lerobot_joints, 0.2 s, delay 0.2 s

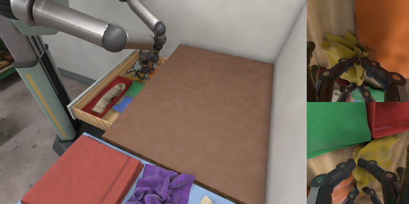R joints 71 17 -107 78 -52 7 3, 469 15 724, -19 35 -92, -80 48 35, 0, tips 0 -12 144, 23 86 142, 0 5 146, -23 78 145. L joints 78 -2 -131 45 -67 37 -69, 512 92 724, -40 0 -92, 80 -49 -35, 0, tips 0 12 144, 23 -78 145, 0 -6 146, -23 -78 145. Torso joints 745. Base. Camera 494 -945 1429, 4 71 -70, 100 -8 -2
{"right_j1.pos": 71.0, "right_j2.pos": 16.8, "right_j3.pos": -107.0, "right_j4.pos": 77.7, "right_j5.pos": -51.9, "right_j6.pos": 6.5, "right_j7.pos": 3.1, "right_grip.pos": 0, "right_thumb_x.pos": 0.0, "right_thumb_y.pos": -12.1, "right_thumb_z.pos": 144.5, "right_index_x.pos": 23.0, "right_index_y.pos": 86.1, "right_index_z.pos": 141.8, "right_middle_x.pos": 0.0, "right_middle_y.pos": 5.5, "right_middle_z.pos": 145.8, "right_ring_x.pos": -23.0, "right_ring_y.pos": 77.5, "right_ring_z.pos": 145.0, "left_j1.pos": 78.3, "left_j2.pos": -1.8, "left_j3.pos": -131.0, "left_j4.pos": 45.3, "left_j5.pos": -66.7, "left_j6.pos": 36.6, "left_j7.pos": -68.6, "left_grip.pos": 0, "left_thumb_x.pos": 0.0, "left_thumb_y.pos": 12.4, "left_thumb_z.pos": 144.1, "left_index_x.pos": 23.0, "left_index_y.pos": -77.7, "left_index_z.pos": 145.2, "left_middle_x.pos": 0.0, "left_middle_y.pos": -5.6, "left_middle_z.pos": 145.9, "left_ring_x.pos": -23.0, "left_ring_y.pos": -78.1, "left_ring_z.pos": 144.7, "t1.pos": 745.2, "forward.pos": 0.0, "left.pos": 0.0, "turn_left.pos": 0.0}

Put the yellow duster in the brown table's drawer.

{"right_j1.pos": 72.0, "right_j2.pos": 17.1, "right_j3.pos": -107.4, "right_j4.pos": 79.1, "right_j5.pos": -52.2, "right_j6.pos": 3.9, "right_j7.pos": 3.6, "right_grip.pos": 0, "right_thumb_x.pos": 0.0, "right_thumb_y.pos": 2.2, "right_thumb_z.pos": 137.9, "right_index_x.pos": 23.0, "right_index_y.pos": 86.6, "right_index_z.pos": 141.5, "right_middle_x.pos": 0.0, "right_middle_y.pos": -16.1, "right_middle_z.pos": 134.7, "right_ring_x.pos": -23.0, "right_ring_y.pos": 77.8, "right_ring_z.pos": 145.1, "left_j1.pos": 79.1, "left_j2.pos": 0.2, "left_j3.pos": -128.4, "left_j4.pos": 48.6, "left_j5.pos": -65.0, "left_j6.pos": 32.8, "left_j7.pos": -67.1, "left_grip.pos": 0, "left_thumb_x.pos": 0.0, "left_thumb_y.pos": -0.6, "left_thumb_z.pos": 138.5, "left_index_x.pos": 23.0, "left_index_y.pos": -78.4, "left_index_z.pos": 144.7, "left_middle_x.pos": 0.0, "left_middle_y.pos": 15.2, "left_middle_z.pos": 134.2, "left_ring_x.pos": -23.0, "left_ring_y.pos": -77.7, "left_ring_z.pos": 144.9, "t1.pos": 745.2, "forward.pos": -0.1, "left.pos": 0.0, "turn_left.pos": 0.0}
